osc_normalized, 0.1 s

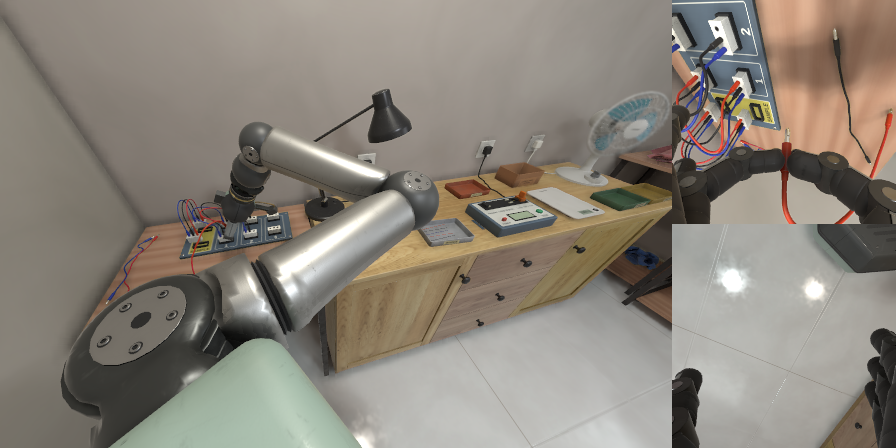R 323 -412 -6, 0 0 -100, 0 100 0, 126, tips 0 -75 145, 23 74 147, 0 74 147, -23 74 147. L 248 619 157, -23 51 -83, -62 -73 -28, 1, tips 0 11 129, 23 -78 145, 0 -7 132, -23 -79 145. Base. Head 45 38. Camera 114 60 552, 55 56 -62, 71 -71 0

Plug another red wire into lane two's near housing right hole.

[0.000, 0.000, 0.000, 0.000, 0.000, 0.000, -1.00, 0.000, 0.000, 0.000, 0.000, 0.000, 0.000, 0.000, 0.000, 0.000, 0.000, 0.000, 0.000, 0.129, -0.036, -0.088, 0.008, 0.095, -0.161, 1.00, 0.000, 0.000, 0.000, 0.000, 0.000, 0.000, 0.000, 0.000, 0.000, 0.000, 0.000, 0.000, 0.000, 0.000, 0.000, 0.000, 0.000]
